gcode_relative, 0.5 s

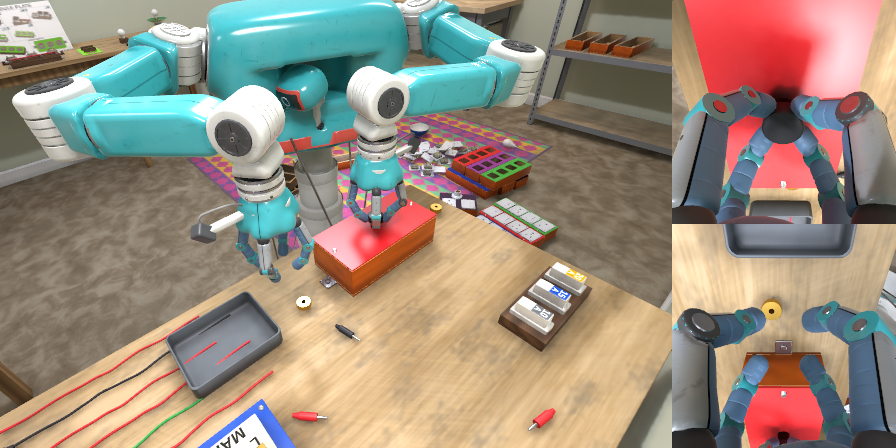R 512 -181 109, 0 1 -100, -92 39 1, 39, tips 0 -26 123, 25 0 123, 0 26 124, -26 0 123. L 437 5 87, 0 0 -100, 39 92 0, 20, tips 0 16 122, 17 0 122, 0 -18 122, -17 0 122. Base. Camera 914 -197 481, -76 20 -62, 30 95 -6

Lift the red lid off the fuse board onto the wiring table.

T1 G91 G1 X0.0 Y0.0 Z0.0 A0.0 B0.0 C0.0 S38.5
T2 G91 G1 X14.7 Y23.1 Z32.1 A0.0 B0.0 C0.0 S5.4
